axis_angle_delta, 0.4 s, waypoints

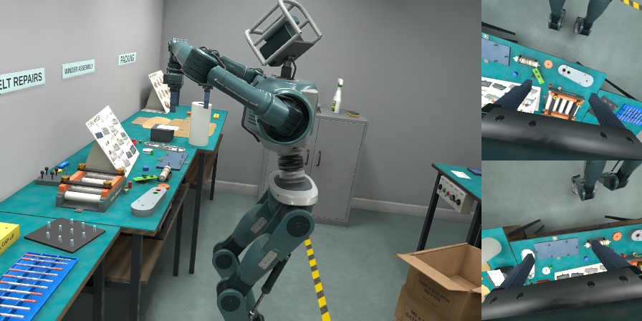R 308 -369 312, 0 0 -100, 0 100 0, 110. L 417 -10 354, 0 0 -100, 0 100 0, 110. Base. Camera 278 1494 644, -8 -95 -30, -99 5 12

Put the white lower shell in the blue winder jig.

right position: 0.0 0.0 0.0
left position: 0.0 0.0 0.0
base: 2.1 -2.9 -13.4
